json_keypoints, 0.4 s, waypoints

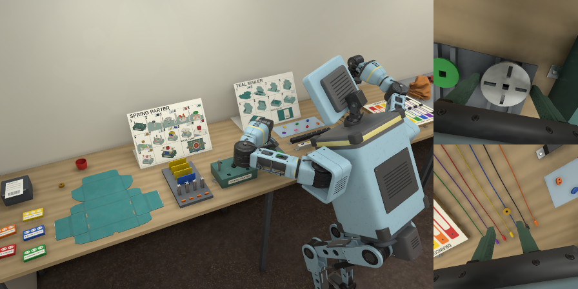R 533 -571 979, 0 0 -100, 48 88 0, 40. L 518 149 823, -1 1 -100, 21 98 1, 95. Base. Camera -563 1241 2002, 66 -48 -58, -59 -80 -1
{"right": {"points": [533.1, -571.3, 1099.3, 518.5, -597.6, 979.3, 546.9, -545.0, 979.2]}, "left": {"points": [519.3, 147.3, 943.2, 530.6, 204.7, 823.8, 506.3, 92.7, 822.7]}, "base": [0.0, 0.0, 0.000]}

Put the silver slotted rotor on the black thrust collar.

{"right": {"points": [533.0, -571.3, 1099.6, 518.4, -597.6, 979.6, 546.9, -545.1, 979.5]}, "left": {"points": [519.3, 147.5, 943.4, 528.2, 192.1, 823.9, 508.7, 105.6, 823.0]}, "base": [0.0, -0.3, 0.000]}
